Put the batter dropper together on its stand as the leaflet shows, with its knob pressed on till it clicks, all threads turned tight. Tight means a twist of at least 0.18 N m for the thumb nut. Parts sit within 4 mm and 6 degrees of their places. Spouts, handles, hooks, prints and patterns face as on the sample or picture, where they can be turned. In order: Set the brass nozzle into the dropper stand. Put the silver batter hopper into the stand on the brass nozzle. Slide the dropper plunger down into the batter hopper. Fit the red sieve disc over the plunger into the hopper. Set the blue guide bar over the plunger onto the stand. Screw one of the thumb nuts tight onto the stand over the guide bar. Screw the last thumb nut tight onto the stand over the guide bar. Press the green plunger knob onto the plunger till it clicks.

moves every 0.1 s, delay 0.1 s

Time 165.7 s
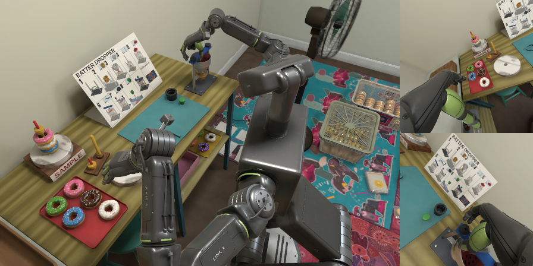C547 R490696550500600499403501523042t515518624i524575625m506575626r490540566l478540559e583677530 L453667364500600500596500471096t515512623i521394624m504394625r487393622l472396602e487656289

Rt500504500i500496500m500494500
Rt500504500i500496500m500494500
Rt500504500i500496500m500494500
Rt500504500i500496500m500494500
Rt500504500i500496500m500499499
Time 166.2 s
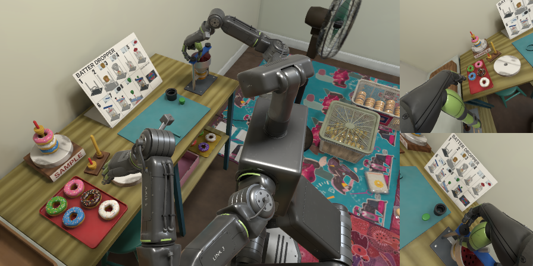C547 R490696550500600499403501523028t515524624i524568625m506567626r490540566l478540559e583677530 L453667364500600500596500471096t515512623i521394624m504394625r487393622l472396602e487656289

Rt500504500i500496500
Rt499500500i500496500
Ri500496500
Rt500509498i499497499m500496499
Rt502525492i498490496m500488496r500500497l501500498
Rt504538484i497483493m499482492
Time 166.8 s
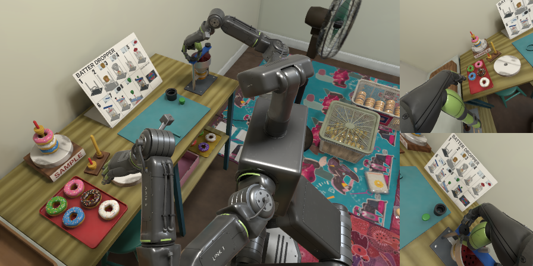C547 R490696550501600499403501523023t515527624i524564625m506566625r490540566l479540559e583677530 L453667364500600500596500471096t515512623i521394624m504394625r487393622l472396602e487656289

R501500499500501501500t505539481i497481492m499481491r500500497l501500497
R501500500500507501500t504539482i497480493m500480491r500500497
R501500500500513500500r500500497l500500498
R500500500501516500500r500500497l500500498
R501500500501517500500t506539481r500500497l500500498
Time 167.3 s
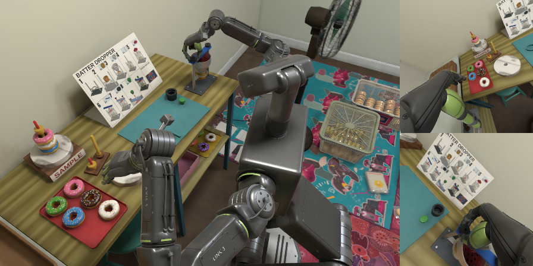C547 R490696550500600498406501535020t513529624i523562625m508566625r490540561l479540555e584677530 L453667364500600500596500471096t515512623i521394624m504394625r487393622l472396602e487656289

R501500501500517500500
R501500501500517500500t509539481i497483493m497479490r500501498l500501498
R501500501500517500500
R501500501500517500500t512540481r500501498l500501498
R501500501500517500500
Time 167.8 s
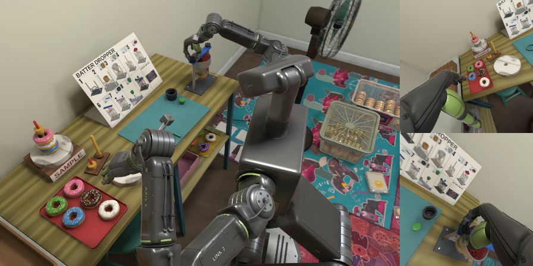C547 R490696550500600499421501561019t509529624i524561625m508566625r491541558l479541552e582678531 L453667364500600500596500471096t515512623i521394624m504394625r487393622l472396602e487656289

R501500501501516500500t514540481r499501499l500501499
R502500502501512500500
R502500501500509500500
R502500501500507500500t515540480m497478489r500502499
R502500501500506500500
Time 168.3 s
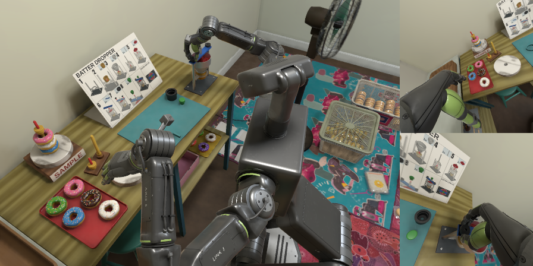C547 R490696550500600499436500577019t510529624i524561625m508566625r490542556l478542551e578679531 L453667364500600500596500471096t515512623i521394624m504394625r487393622l472396602e487656289

R502500501500506500500
R502500501500506500500
R502500501500506500500t515540480
R502500501500507500500
R502500501500507500500
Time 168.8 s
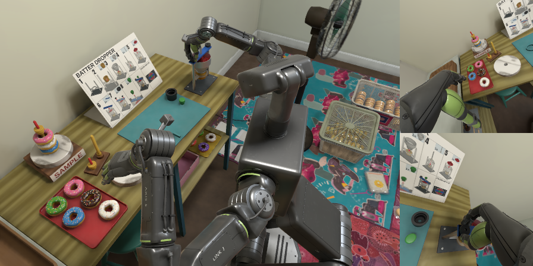C547 R490696550499600499444500583019t511529624i524561625m507566625r490543556l478542551e576679531 L453667364500600500596500471096t515512623i521394624m504394625r487393622l472396602e487656289

R502500499500497500500t516540479
R502500499500495500500
hold
hold
hold
R501500500500505500500t508521493i498491497m499488496
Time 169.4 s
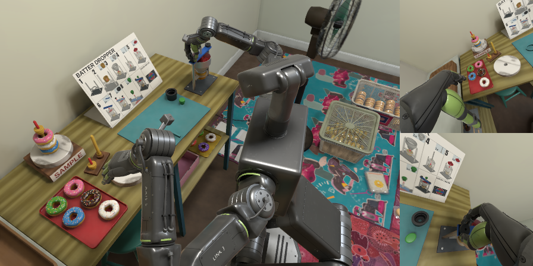C547 R490696550499600499442500582019t513530624i524562625m507566625r490543556l478542551e576679531 L453667364500600500596500471096t515512623i521394624m504394625r487393622l472396602e487656289

R501500500500508500500t501500500i500500501m500499500
R501500499500506500500t500498500i500502500m500502500
Rt502497500i500504500m500504500
Rt503490500i500511500m500510500r500499502l500499501
Rt503488500i500514500m500510500r500496503l501497503
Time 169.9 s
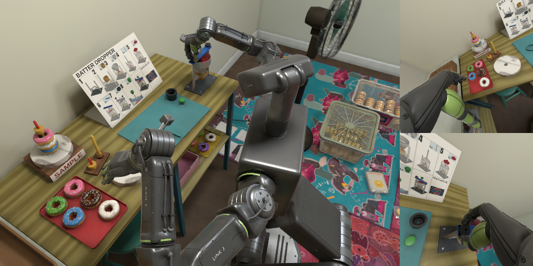C547 R490696550499600499448500586025t512526624i524565625m507569625r490543556l478542551e575680531 L453667364500600500596500471096t515512623i521394624m504394625r487393622l472396602e487656289

Rt502493500i500508500m500504500r500499505l500499504
R501497499t501495500i500506500m500503500r500499504l500499503
R501488499500501500500t500496500i500505500m500504500r500501505l500501504
R499481495500503500500l501499504
R492483483500506500500r500500503l501499504
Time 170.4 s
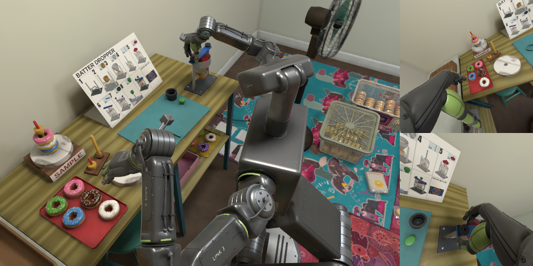C547 R490694550499600499449501586050t515514624i524579625m507579626r490541562l478540556e573680531 L453667364500600500596500471096t515512623i521394624m504394625r487393622l472396602e487656289

R485492471500509500500
R482508464500511500500r500499501
R483522464500513500500r500499501e465505495
R485532468500513499500e474503496
R488537473500512500500e476503495
